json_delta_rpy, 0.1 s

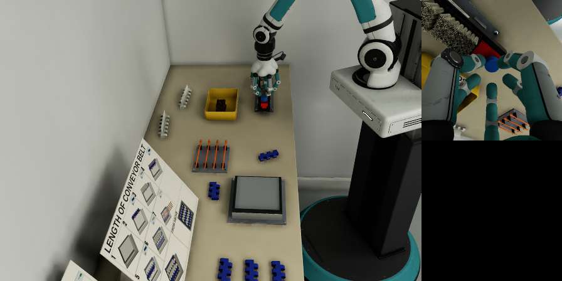R 336 -302 113, 0 0 -100, 59 81 0, 37, tips 0 -29 147, 25 -8 147, 15 21 146, -15 20 147, -24 -8 146. Base. Camera 942 1064 1056, -20 -75 -62, -95 31 -6

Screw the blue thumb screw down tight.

{"arm": {"position": {"x": 0.0, "y": 0.2, "z": -0.3}, "rotation": {"roll": 0.0, "pitch": 0.0, "yaw": 3.5}, "thumb": {"thumb_x": 0.0, "thumb_y": -2.0, "thumb_z": 0.7}, "index": {"index_x": 4.2, "index_y": -1.1, "index_z": 1.2}, "middle": {"middle_x": 3.3, "middle_y": 3.1, "middle_z": 1.2}, "ring": {"ring_x": -2.5, "ring_y": 3.4, "ring_z": 1.1}, "little": {"little_x": -3.9, "little_y": -0.9, "little_z": 1.0}}}
